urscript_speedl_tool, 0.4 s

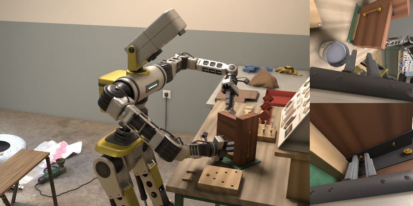R 375 778 1594, 93 7 35, 14 -97 -20, 16. L 378 660 1847, -17 64 -75, -57 -68 -45, 24. Base. Camera 1667, 0 33 94, 100 0 0

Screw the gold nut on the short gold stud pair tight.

speedl(in_tool([-0.002, 0.005, 0.001, 0.21, 0.00, 0.74]), a=5) # right
rq_move(234) # right
speedl(in_tool([0.000, 0.000, 0.000, 0.00, 0.00, 0.00]), a=5) # left
rq_move(199) # left
set_base([0.000, 0.000, 0.000])
